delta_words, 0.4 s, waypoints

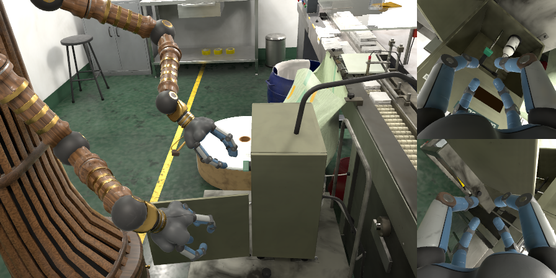R -84 767 739, 50 74 44, 84 -54 -3, 54, tips 0 -37 179, 37 0 179, 0 36 179, -36 0 179. L 12 703 1028, 68 68 -28, -63 73 26, 54, tips 0 37 179, 36 0 179, 0 -36 179, -37 0 179. Camera 1569, -4 52 86, 100 7 0

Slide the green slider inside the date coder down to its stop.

R down 29t500500501i500500500m500500500r500500500 L down 29 open 1t500500501i501500500m500499500r500500500
